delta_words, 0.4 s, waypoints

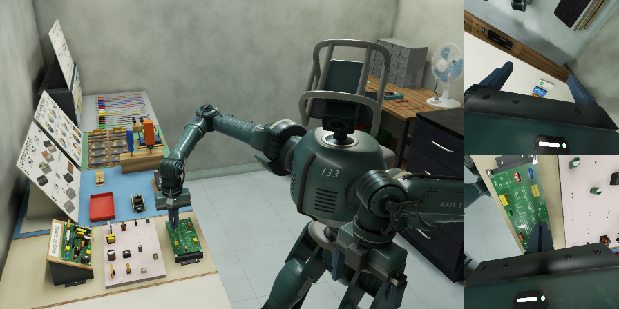R -192 804 1156, -1 100 -1, -96 -1 -29, 3. L 238 549 575, 0 100 0, 56 0 -83, 110. Base. Camera 865, 0 43 90, 100 0 0

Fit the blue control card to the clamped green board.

R right 17 down 14 away 2 tipaway 0 close 3 L right 0 B500500500
